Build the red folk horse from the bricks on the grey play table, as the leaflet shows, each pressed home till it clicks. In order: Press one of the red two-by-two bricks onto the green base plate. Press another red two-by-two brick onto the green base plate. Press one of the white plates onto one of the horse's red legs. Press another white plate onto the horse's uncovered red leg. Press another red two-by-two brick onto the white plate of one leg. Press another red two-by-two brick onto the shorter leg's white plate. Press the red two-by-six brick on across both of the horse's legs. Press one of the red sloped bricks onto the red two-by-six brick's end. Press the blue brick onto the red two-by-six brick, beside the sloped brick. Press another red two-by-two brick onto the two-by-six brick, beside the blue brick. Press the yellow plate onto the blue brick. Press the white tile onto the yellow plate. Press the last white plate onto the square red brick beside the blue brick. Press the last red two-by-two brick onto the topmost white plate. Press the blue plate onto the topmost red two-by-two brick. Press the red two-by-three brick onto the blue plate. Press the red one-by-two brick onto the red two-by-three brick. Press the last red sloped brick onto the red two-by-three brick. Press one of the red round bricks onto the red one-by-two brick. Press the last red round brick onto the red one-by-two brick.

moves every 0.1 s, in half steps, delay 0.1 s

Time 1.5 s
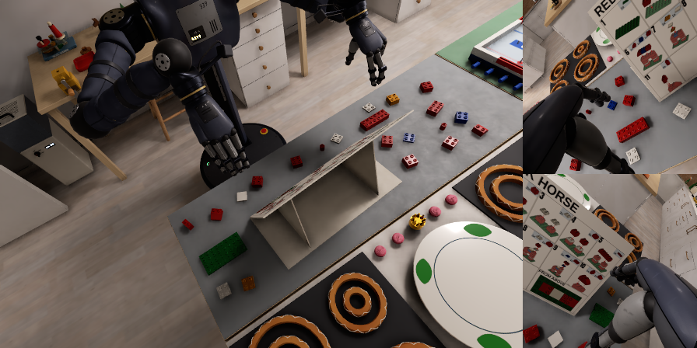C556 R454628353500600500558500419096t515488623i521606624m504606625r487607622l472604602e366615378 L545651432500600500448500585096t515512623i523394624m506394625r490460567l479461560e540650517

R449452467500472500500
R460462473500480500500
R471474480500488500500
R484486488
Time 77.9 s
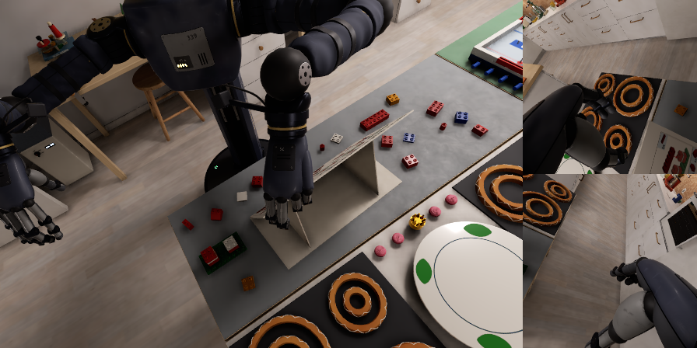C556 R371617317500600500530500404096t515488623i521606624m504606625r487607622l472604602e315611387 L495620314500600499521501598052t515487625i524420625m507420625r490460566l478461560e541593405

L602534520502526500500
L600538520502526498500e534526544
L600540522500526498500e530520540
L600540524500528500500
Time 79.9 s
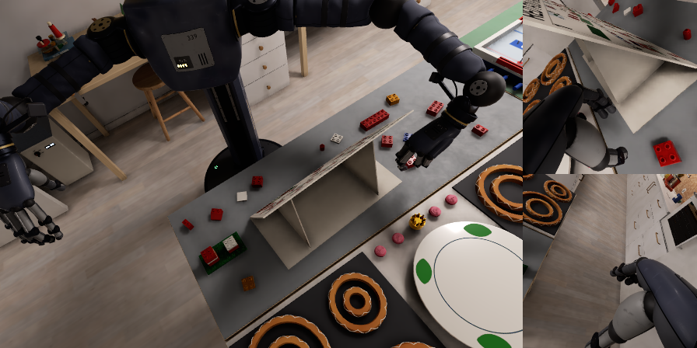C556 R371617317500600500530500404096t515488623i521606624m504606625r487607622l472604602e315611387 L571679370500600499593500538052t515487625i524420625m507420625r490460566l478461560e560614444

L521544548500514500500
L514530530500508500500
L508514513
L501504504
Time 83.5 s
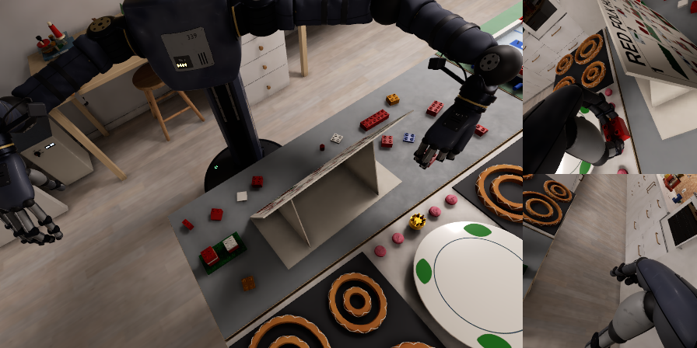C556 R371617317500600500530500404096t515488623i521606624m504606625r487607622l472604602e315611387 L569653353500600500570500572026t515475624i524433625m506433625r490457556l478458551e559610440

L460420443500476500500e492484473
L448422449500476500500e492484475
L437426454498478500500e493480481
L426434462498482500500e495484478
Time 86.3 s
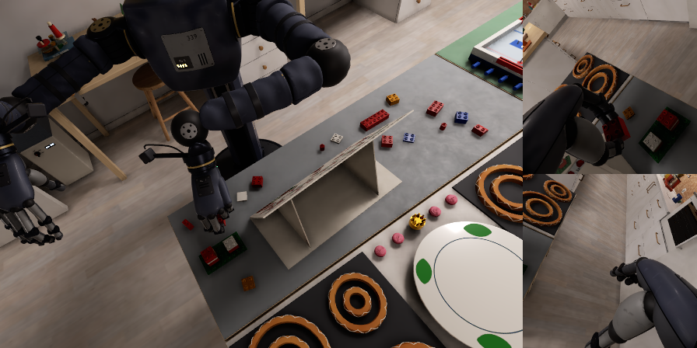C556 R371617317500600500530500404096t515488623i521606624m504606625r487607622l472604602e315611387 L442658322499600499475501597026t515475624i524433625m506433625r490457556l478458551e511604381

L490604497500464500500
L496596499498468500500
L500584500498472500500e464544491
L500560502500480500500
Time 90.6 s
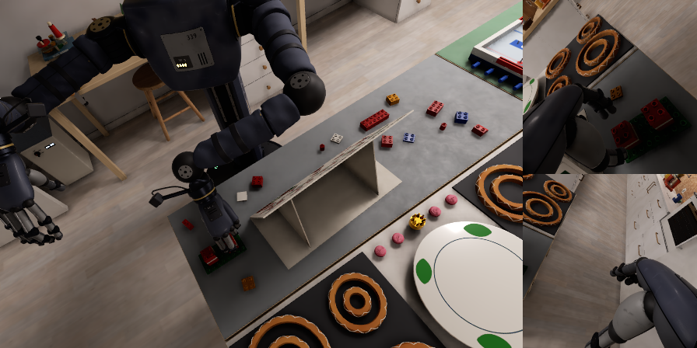C556 R371617317500600500530500404096t515488623i521606624m504606625r487607622l472604602e315611387 L441675322501600499461501592052t515487624i524420625m507420625r490459561l478461556e504613378

Re500500500 L507428505500538500500l501500502e545458516
L512428511500538500500r500500502
L519432520500536500500t500499500r500500502l500500502
L528438526502536502500r500500502
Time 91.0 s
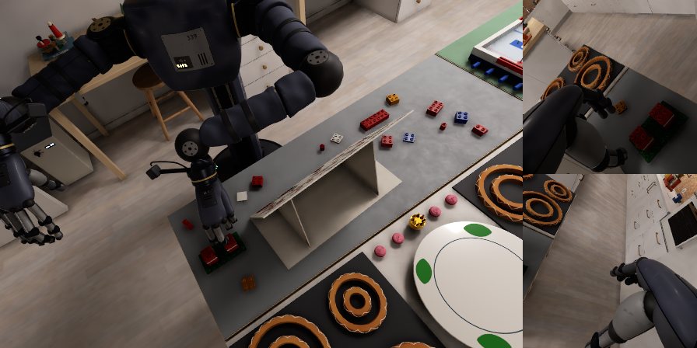C556 R371617317500600500530500404096t515488623i521606624m504606625r487607622l472604602e315611387 L444659324501600498488502599052t515487624i524420625m506420625r490459564l479461559e515604382

L535444532502536502500r500500502l500500501
L542450539500536500500
L547458544500538500500r500501501
L551466547502538500500e575486562
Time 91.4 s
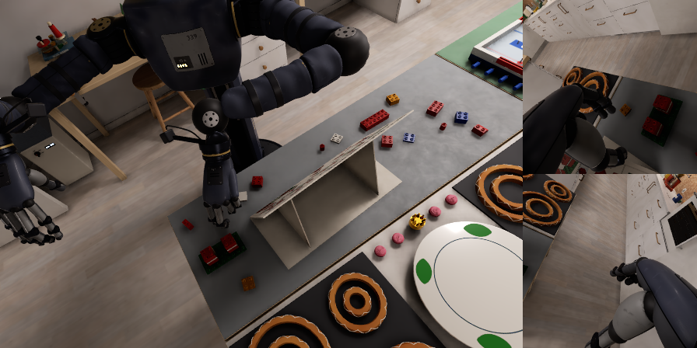C556 R371617317500600500530500404096t515488623i521606624m504606625r487607622l472604602e315611387 L451649331501600499512501599052t515487624i524420625m506420625r490459565l478461560e530601392

L553472549502536500500
L556478553500536500500
L558482555500536500500
L558486557502536500500
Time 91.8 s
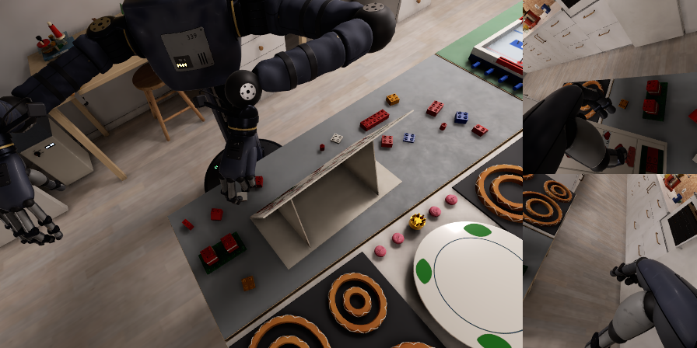C556 R371617317500600500530500404096t515488623i521606624m504606625r487607622l472604602e315611387 L463644343500600498539501592052t515487624i524420625m506420625r490460566l479461560e545600408

L557488561502536500500
L553494565502538500500
L552498568502538500500
L550502570502538500500
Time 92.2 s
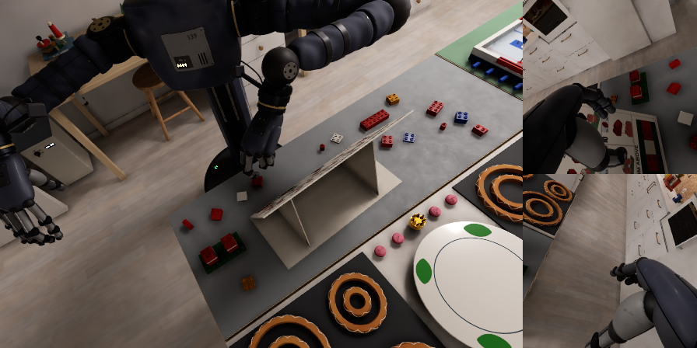C556 R371617317500600500530500404096t515488623i521606624m504606625r487607622l472604602e315611387 L476642358500600499566501575052t515487624i524420625m506420625r490460566l479461560e555603426

L548506572500536500500
L543512575502536500500
L539518577502538500500
L535524578502538500500
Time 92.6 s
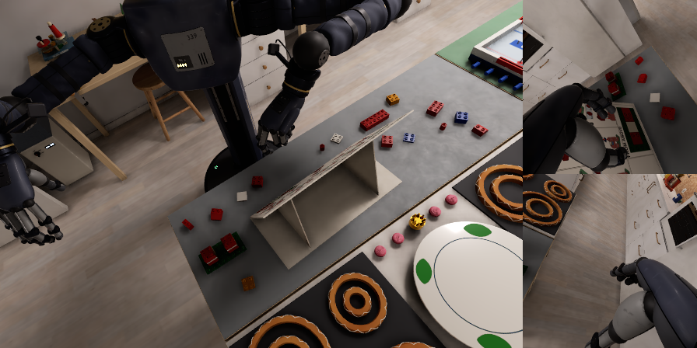C556 R371617317500600500530500404096t515488623i521606624m504606625r487607622l472604602e315611387 L485643372500600499582501557052t515487624i524420625m506420625r490460566l479461560e560607445

L531528578502538500500
L535532576502538498500
L538534571502536498500
L544536567502536500500e497508565
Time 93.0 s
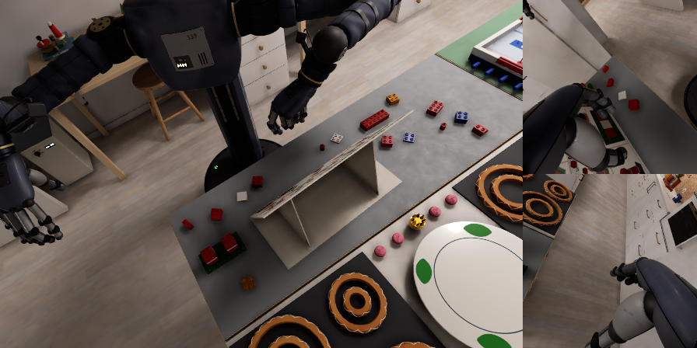C556 R371617317500600500530500404096t515488623i521606624m504606625r487607622l472604602e315611387 L493649389500600499595500532052t515487624i524420625m506420625r490460566l479461560e561608461

Re502502502 L551536560500538500500e494512557
L556536553500538500500
L559536546502538500500
L562536542502538500500
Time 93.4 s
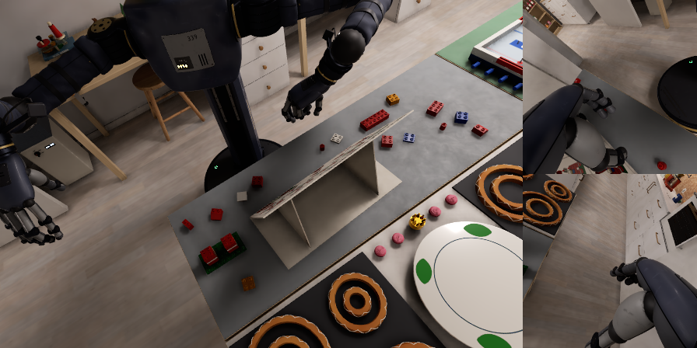C556 R371617317500600500530500404096t515488623i521606624m504606625r487607622l472604602e315611387 L504657402499600499600501505052t515487624i524420625m506420625r490460566l479461560e559610473

L564534538500538498500
L565536533500536498500
L567534529500536498500
L566534525502538500500
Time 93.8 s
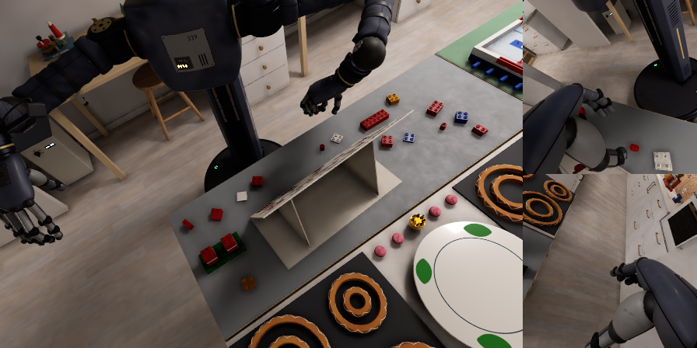C556 R371617317500600500530500404096t515488623i521606624m504606625r487607622l472604602e315611387 L520666411500600499596500473052t515487624i524420625m506420625r490460566l479461560e558609477

Re500500502 L566532523502538500500e501504494
L566532521500536498500e503504492
L566532521500536498500e503500492
L564532521500538498500e504498487
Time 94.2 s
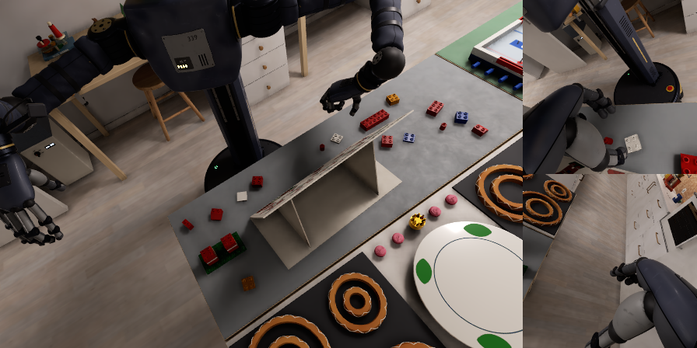C556 R371617317500600500530500404096t515488623i521606624m504606625r487607622l472604602e315611387 L533672416499600500587500451052t515487624i524420625m506420625r490460566l479461560e559609476

L563532519500538498500e505498489
L563532519500538498500e505498489
L561532520500536498500e505500489
L561532520500536500500e505500489
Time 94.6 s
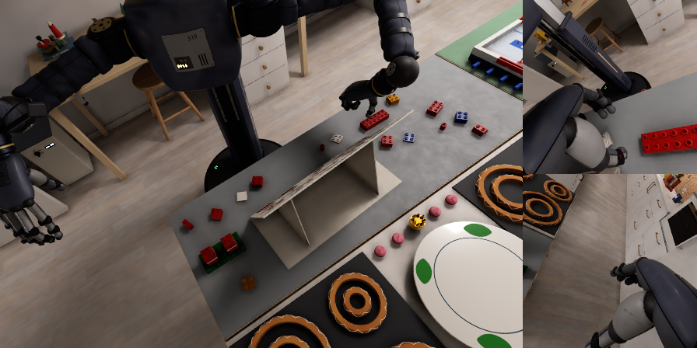C556 R371617317500600500530500404096t515488623i521606624m504606625r487607622l472604602e315611387 L548681421500600500567500426052t515487624i524420625m506420625r490460566l479461560e559609473

L557530518500534500500e505500489
L544528514500526498500e503500492
L528524510500516498500e503500494
L513514506502508498500e503500495
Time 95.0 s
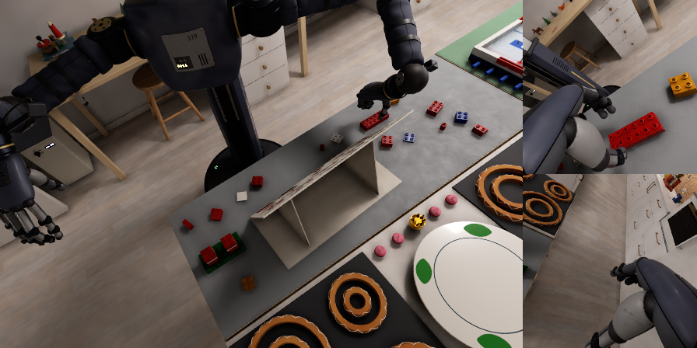C556 R371617317500600500530500404096t515488623i521606624m504606625r487607622l472604602e314611387 L558687424500600500551500414052t515487624i524420625m506420625r490460566l479461560e560609471

Le499500496
hold
hold
hold
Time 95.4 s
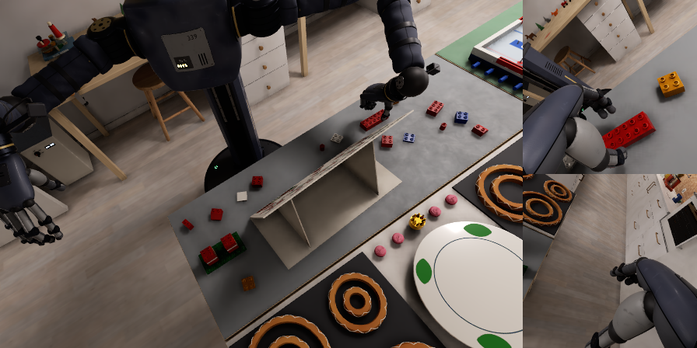C556 R371617317500600500530500404096t515488623i521606624m504606625r487607622l472604602e314611387 L559687424500600500550500414052t515487624i524420625m506420625r490460566l479461560e560609471

L502514498t500496500i500504500m500504500
L504528497t500495500i500505500m500505500
L502532498t500495500i500505500m500505500
L500530500t500496500i500505500m500505500
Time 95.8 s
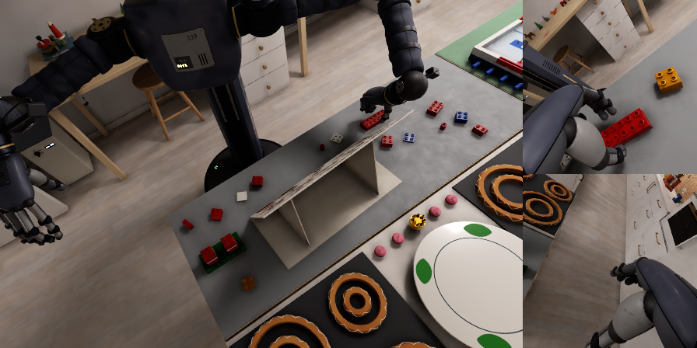C556 R371617317500600500530500404096t515488623i521606624m504606625r487607622l472604602e314611387 L559693424500600501550500414042t515482624i524425625m506425625r490460566l479461560e560609468

L500520502t500496500i500505500m500505500
L500510502t500496500i500505500m500505500
L500504500t500496500i500505500m500505500
Lt500496500i500505500m500505500
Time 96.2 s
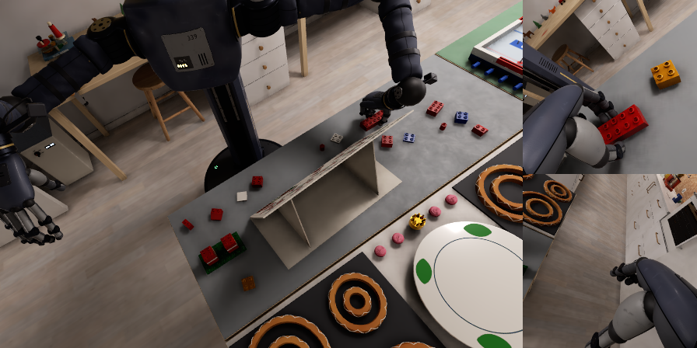C556 R371617317500600500530500404096t515488623i521606624m504606625r487607622l472604602e314611387 L559695424500600500550500414031t515478624i524432625m506431625r490460566l479461560e560609467

Lt500496500i500505500m500505500
Lt500501500i500505500m500505500
Lt500495499i500502499m500501499
Lt501487497i499504498m500504498r500499498l500500498
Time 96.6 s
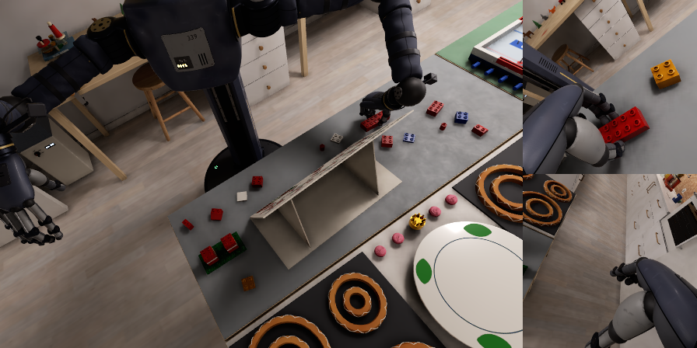C556 R371617317500600500530500404096t515488623i521606624m504606625r487607622l472604602e314611387 L559695424500600500550500414029t515479625i524435626m506434625r490460566l479461560e560609467

Lt502478495i499507498m500506497r500500497l501500497
Lt502480495i499509498m500508497r500500497
Lt502480495i499510498m500510497r500500497l501499497
Li498511497r500500497
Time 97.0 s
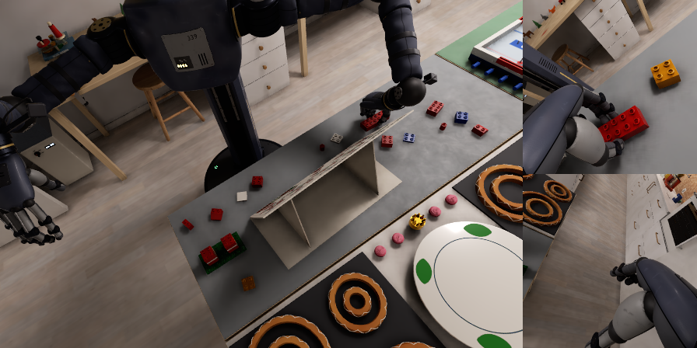C556 R371617317500600500530500404096t515488623i521606624m504606625r487607622l472604602e314611387 L559695424500600500550500414026t515475624i524434625m507433625r490460562l479461556e560609467

Lr500500497l500500498
Lr500500497l500500498
L500494500
L496476501498496500500r500499497l500499498
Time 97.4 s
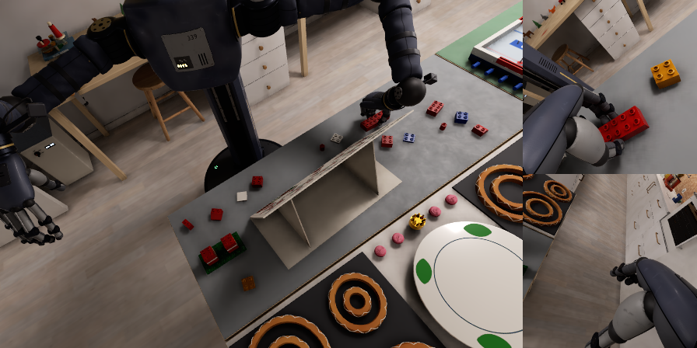C556 R371617317500600500530500404096t515488623i521606624m504606625r487607622l472604602e314611387 L559694424500600500551500414026t515475624i523434625m507434625r490460559l479460553e560609467

L488458498498490500500
L471444494500478500500
L456438490502468500500r499499499l500499499
L446436487500464500500e496504527
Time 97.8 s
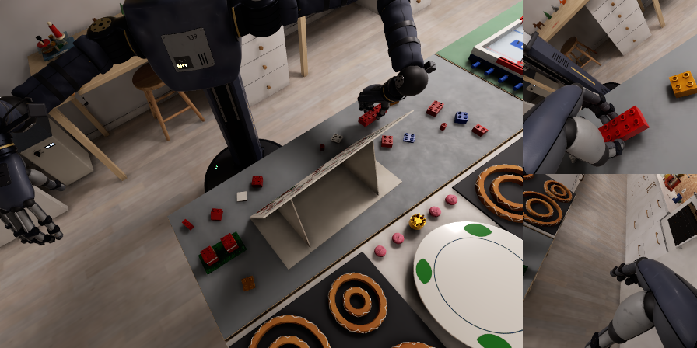C556 R371617317500600500530500404096t515488623i521606624m504606625r487607622l472604602e314611387 L553684422501600500563499422026t515475624i523434625m507434625r490459557l478459552e559608473

L442436486500462502500e494506527
L442438486500462502500i499510497r500498499l500499499e493504523
L442440486500464500500e495504521
L439440484500464500500
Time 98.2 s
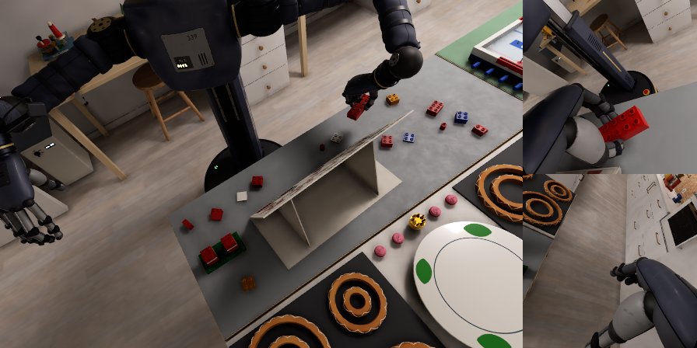C556 R371617317500600500530500404096t515488623i521606624m504606625r487607622l472604602e314611387 L541670419501600500582499443026t515475624i524434625m507434625r490457556l478458551e558610478

L437440484500462502500
L437440484500462502500
L437440484500462502500
L437442481500462500500
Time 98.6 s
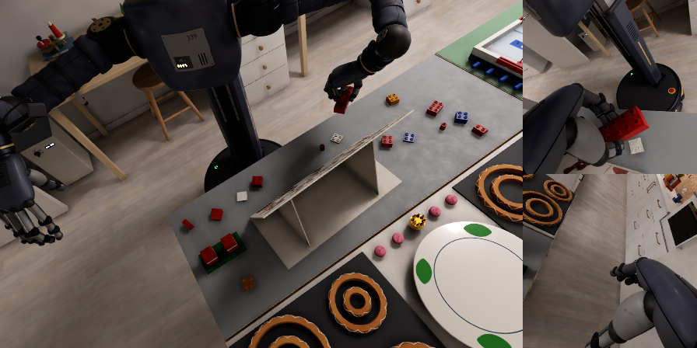C556 R371617317500600500530500404096t515488623i521606624m504606625r487607622l472604602e314611387 L527656416500600500595500468026t515475624i524434625m507434625r490457556l478458551e557610481

L436442479500464500500
L436444473500464502500
L435446467500462502500
L436448462500462500500
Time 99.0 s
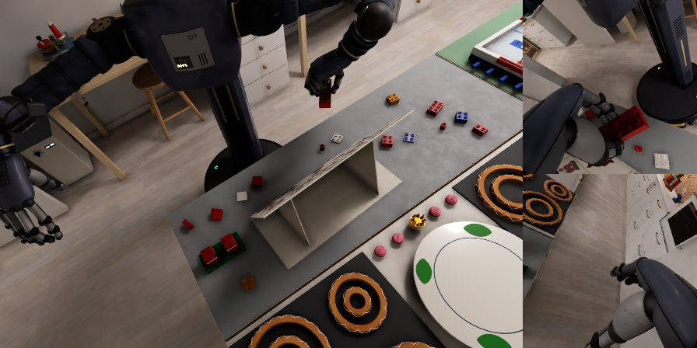C556 R371617317500600500530500404096t515488623i521606624m504606625r487607622l472604602e314611387 L511642409501600500600499499026t515475624i524434625m507434625r490457556l478458551e558610479

L438450458500462500500
L439454450500462502500
L440460444498464502500
L441466438498464500500
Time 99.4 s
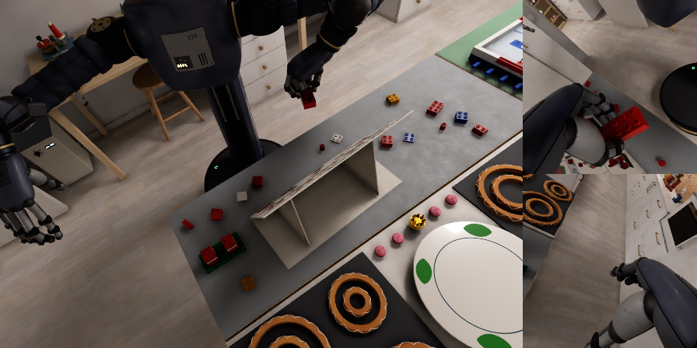C556 R371617317500600500530500404096t515488623i521606624m504606625r487607622l472604602e314611387 L497633397501600500596499527026t515475624i524434625m507434625r490457556l478458551e560608467

L444472431500462500500
L447480427500462502500
L451486424500462502500
L451494424498462500500e488486415
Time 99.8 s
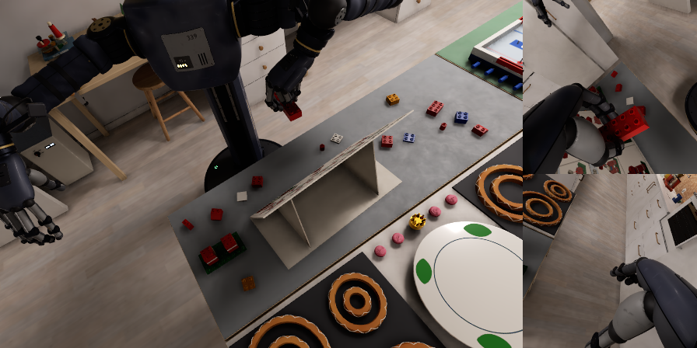C556 R371617317500600500530500404096t515488623i521606624m504606625r487607622l472604602e314611387 L486629381500600501585500553026t515475624i524434625m507434625r490457556l478458551e560606447

Re504506497 L449502424498462498500e484480417
L449508424500462500500
L447514427500462500500
L448522431498462500500
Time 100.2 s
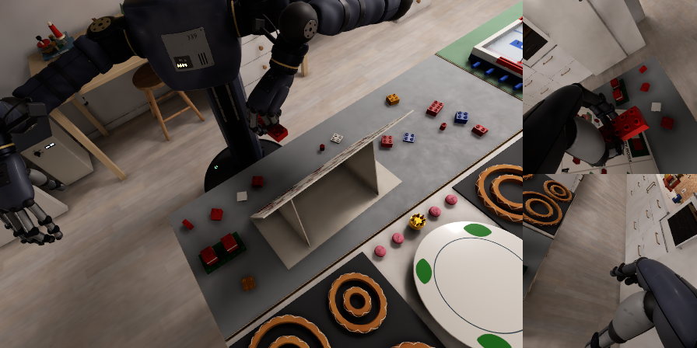C556 R371617317500600500529500404096t515488623i521606624m504606625r487607622l472604602e315611387 L475630367500600501569500572026t515475624i524434625m507434625r490457556l478458551e556602428

L450528432498462500500
L451532436500462500500
L451536438500462498500
L453540440500462498500
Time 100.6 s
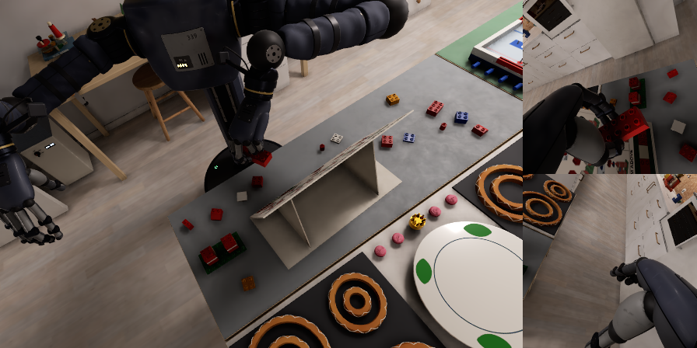C556 R371617317500600500530500404096t515488623i521606624m504606625r487607622l472604602e315611387 L463637351500600501544500590026t515475624i524434625m507434625r490457556l478458551e547601411

L454542442500462498500e448500431
L454544444500462498500e440500432
L454542446498462500500e437504436
L456544448498462500500
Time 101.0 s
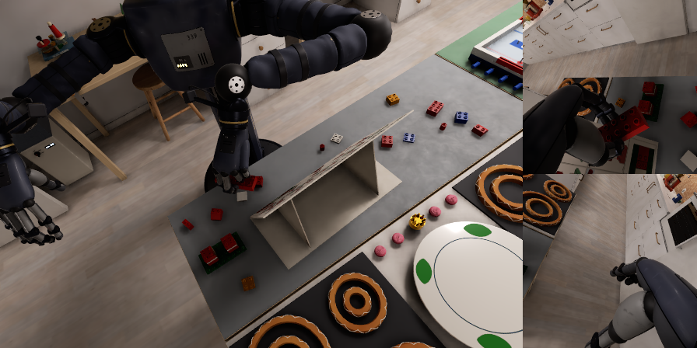C556 R371617317500600500530500404096t515488623i521606624m504606625r487607622l472604602e315611387 L453645340500600501520500598026t515475624i524434625m507434625r490457556l478458551e534602396

L456544448500462498500
L457546449500462498500
L457546451498462500500
L459548453498464500500
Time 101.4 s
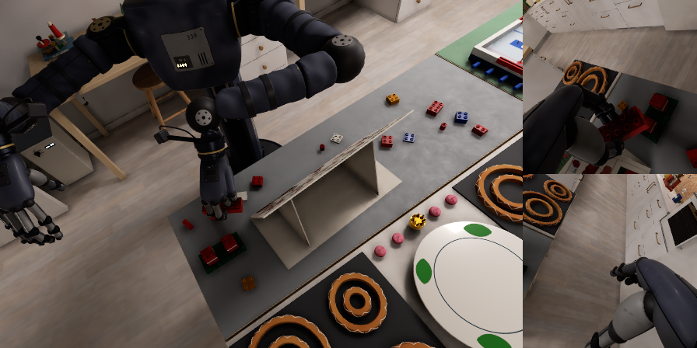C556 R371617317500600500530500404096t515488623i521606624m504606625r487607622l472604602e315611387 L444655329500600500492500600026t515475624i524434625m507434625r490457556l478458551e518606384

L461550455500464500500
L464554459500464500500e421522469
L469560464498464500500
L476564475498464500500
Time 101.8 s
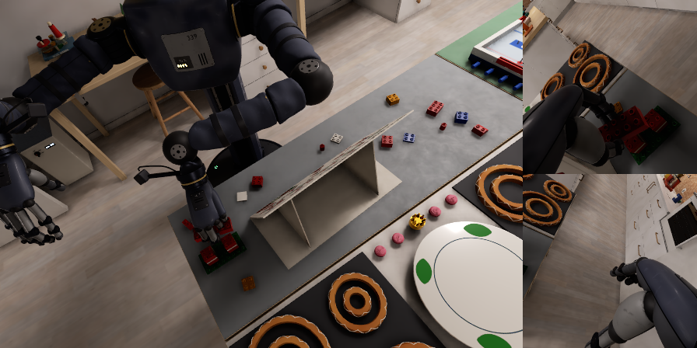C556 R371617317500600500530500404096t515488623i521606624m504606625r487607622l472604602e315612387 L436667319499600500465500594026t515475624i524434625m507434625r490457556l478458551e501612377

L486566486500466500500
L495552493500474498500
L500534498498484498500
L500518502
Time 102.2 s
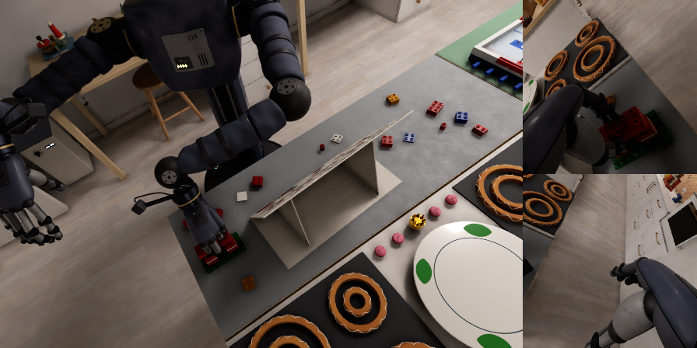C556 R371617317500600500530500404096t515488623i521606624m504606625r487607622l472604602e315612387 L434679317500600500447500585026t515475624i524434625m507434625r490457556l478458551e492619376

L500508502
L500504502
hold
L500502500
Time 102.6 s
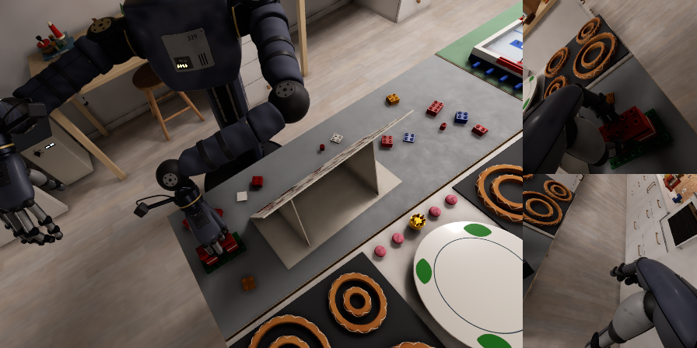C556 R371617317500600500530500404096t515488623i521606624m504606625r487607622l472604602e315612387 L434680318500600500447500585026t515475624i524434625m507434625r490457556l478458551e492620376

hold
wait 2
L502502502
L503504504
L502506502
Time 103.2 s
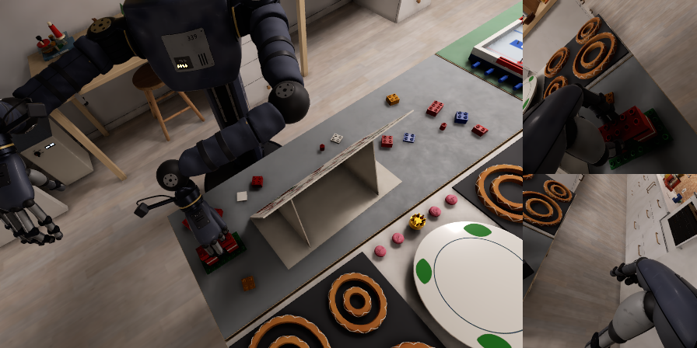C556 R371617317500600500530500404096t515488623i521606624m504606625r487607622l472604602e315612387 L434681318500600500447500585026t515475624i524434625m507434625r490457556l478458551e492620376

L500506500
L500506500
L500506500
L500510500
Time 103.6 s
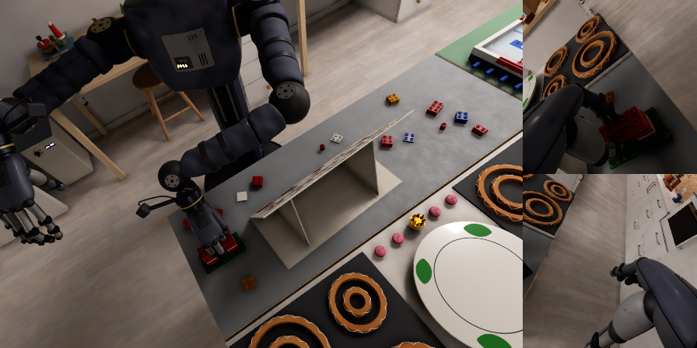C556 R371617317500600500530500404096t515488623i521606624m504606625r487607622l472604602e315612387 L434682318500600499447501585026t515475624i524434625m507434625r490457556l478458551e492621376

L500514500
hold
hold
L500508500t502485496i499507498m499507497e496498499
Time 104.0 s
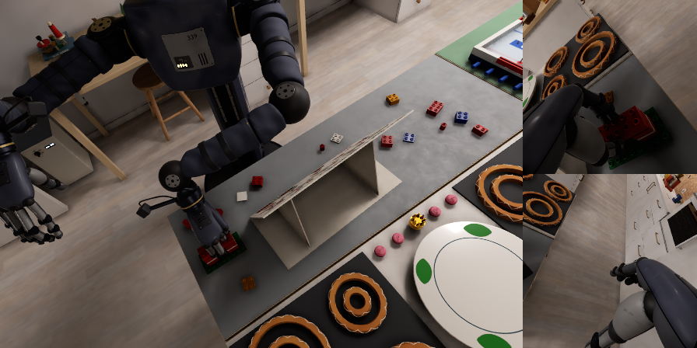C556 R371617317500600500530500404096t515488623i521606624m504606625r487607622l472604602e315612387 L434682318500600499447501585026t515475624i524434625m507434625r490457556l478458551e492621376

L500504502t501495499i500502499m500503499e498494498
L500502500t500501500i500499500m500499500
L500500500t500502500i500498500m500498500
L500498502t500503500i500497500m500497500
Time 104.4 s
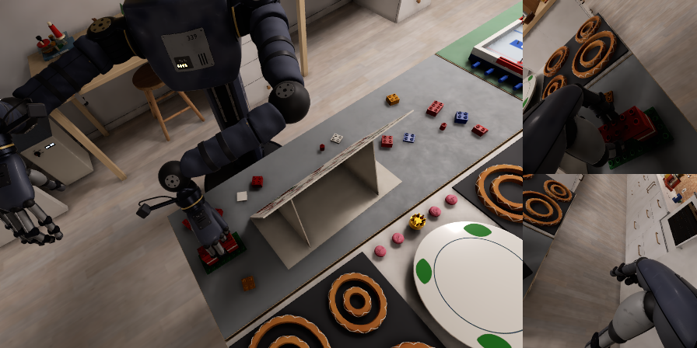C556 R371617317500600500530500404096t515488623i521606624m504606625r487607622l472604602e315612387 L434682318500600500447500585030t515477624i524433625m507432625r490457556l478458551e492620376

L500496502t500504500i500496500m500496500
L500486500t500510500i500488500m500488500r500502504l501502503
L501474504t500508500r500501503l501503504
L503472524r500502507l500501504
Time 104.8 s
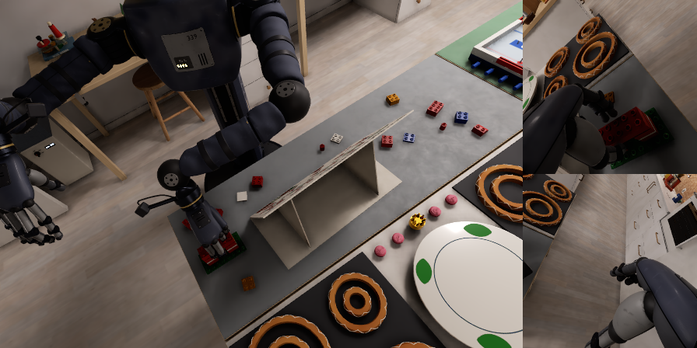C556 R371617317500600500530500404096t515488623i521606624m504606625r487607622l472604602e315612387 L434678319500600499447501585050t515486624i524421625m507421625r490458559l479460554e493619376

L508478543500502500500r500501504l500501502
L509490551r500500504l500500502
L509502549502504500500r500500502e527496506
L506520529r500500502l500500502
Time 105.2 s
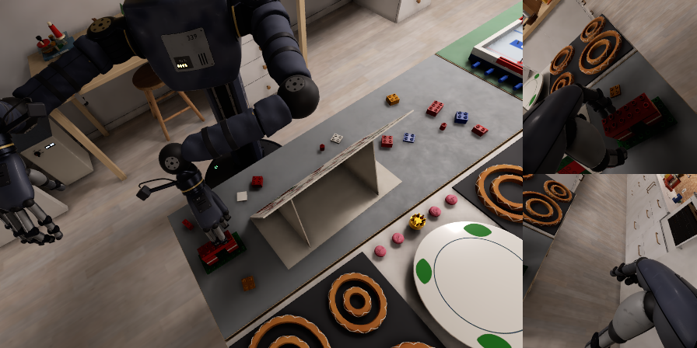C556 R371617317500600500530500404096t515488623i521606624m504606625r487607622l472604602e315612387 L436677329500600500449500586053t515487624i524420625m507419625r490459564l478460556e499617377

L503532508502500502500r500500502
L502538498r500500502l500500502
L501540496504500501500r500501501
L502540498r500501501l501500501
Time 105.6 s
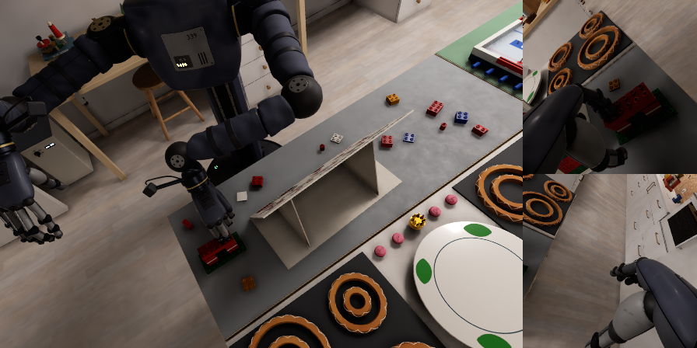C556 R371616318500600500530500404096t515488623i521606624m504606625r487607622l472604602e315611387 L436679329500600498448501585050t515487624i523422624m506422624r490459566l478460558e499620377

L502534500i501496501m500497502l501500501
L499512504508502501500
L497488506506500499500i501495502m501496503l500501501
L490480499e494484497
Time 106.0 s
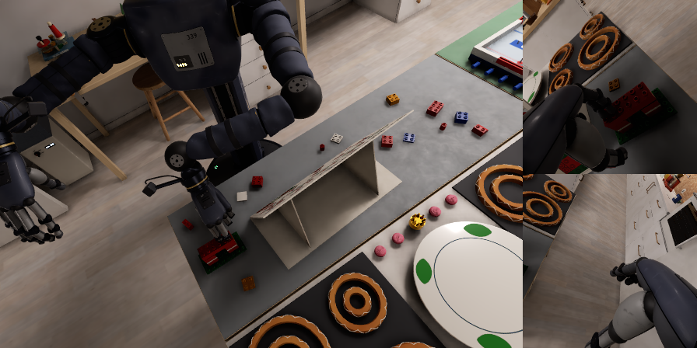C556 R371617316500600500530500404096t515488623i521606624m504606625r487607622l472604602e315612387 L436678329501600499448501585054t515487624i524418626m507418626r490460566l479461559e499619377

L481478493502500502500m500500501e483484494
L465486481i500502499m500502499e462494491
L449494471e444500490
L447502465m500501499e442500492
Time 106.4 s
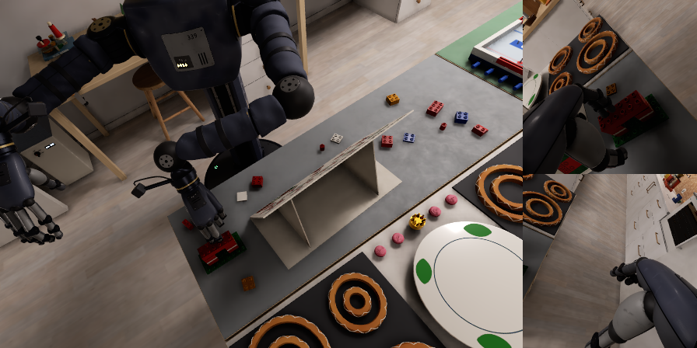C556 R371617317500600500530500404096t515488623i521606624m504606625r487607622l472604602e315611387 L429676326500600500448500585053t515487624i524419625m507420626r490460566l478461560e491617375

L453508468
L473520482
L493530495500500502500
L504536497502500502500
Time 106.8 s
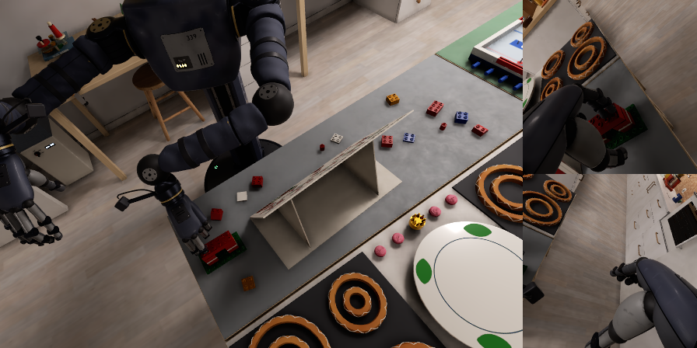C556 R371617317500600500530500404096t515488623i521606624m504606625r487607622l472604602e315611387 L422679321500600500448500586052t515487624i524420625m507420624r490460566l478461560e483619375

L506542497504500501500
L506540499
L504534501i500497501
L503510506506500501500i500496501m500496503
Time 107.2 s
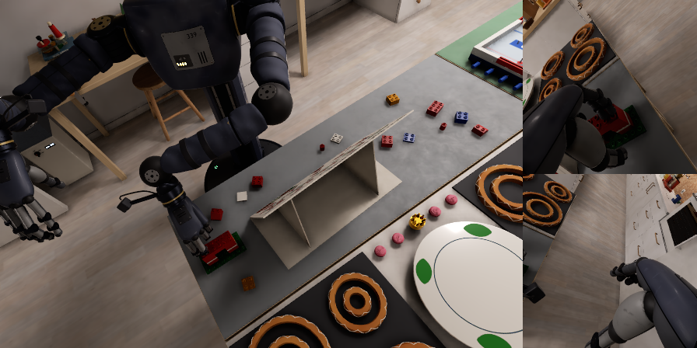C556 R371617318500600500530500404096t515488623i521606624m504606625r487607622l472604602e315611387 L422680321501600498448502586050t515487624i524422625m506422623r490460566l478461560e483620375

L499486508504500501500i500495501
L501478506i499497501m499497503e504484497
L501478504i500499501m500499501e502484498
Li500501500m500501499e504488499
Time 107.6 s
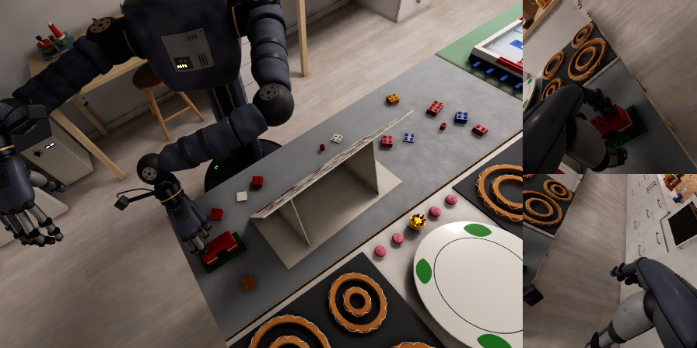C556 R371617317500600500530500404096t515488623i521606624m504606625r487607622l472604602e315611387 L422676322500600499448501586054t515487624i524418626m506418627r490460566l478461560e483618374

L500496502i500502499
Lm500502499
hold
L500496500
